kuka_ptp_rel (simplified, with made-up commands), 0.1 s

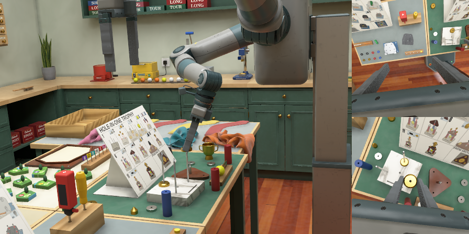R joints 72 2 -111 126 -136 94 -61, 386 72 177, 36 6 -93, 18 -98 0, 40. L joints 9 113 2 117 116 -89 26, 396 516 534, 0 0 -100, 0 -100 0, 128. Torso joints 876. Base. Camera -126 1547 642, 34 -91 -22, -94 -34 -6

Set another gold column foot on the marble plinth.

R: PTP_REL {A1 -0.63, A2 0.01, A3 -0.76, A4 -0.62, A5 -0.94, A6 -0.49, A7 -0.07}
R: GRIP(30.3)
